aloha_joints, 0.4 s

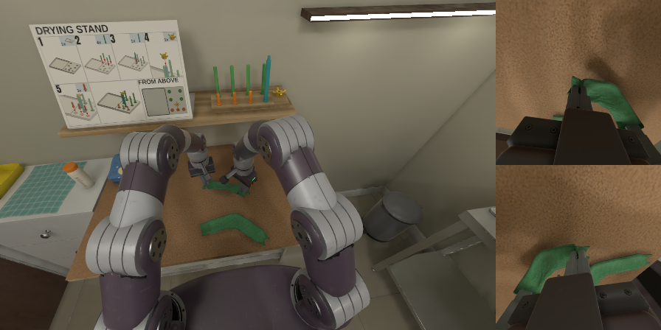R joints -17 32 19 91 0 37 66, 470 -63 880, 1 1 -100, -76 -65 -1, 3. L joints -11 40 16 77 0 46 19, 529 95 881, 1 0 -100, 13 -99 0, 3. Torso joints 665. Base. Camera 23 -11 1539, 65 -10 -75, -15 -99 0
[-0.199, 0.698, 0.287, 1.350, -0.001, 0.796, 0.332, 0.03, -0.299, 0.553, 0.335, 1.586, 0.002, 0.653, 1.159, 0.03, 0.665, 0.000, 0.000, 0.000]

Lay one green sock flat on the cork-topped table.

[-0.272, 0.494, 0.395, 1.608, -0.001, 0.641, 0.432, 0.02, -0.295, 0.358, 0.434, 1.840, -0.003, 0.505, 1.088, 0.02, 0.665, 0.000, 0.000, 0.000]
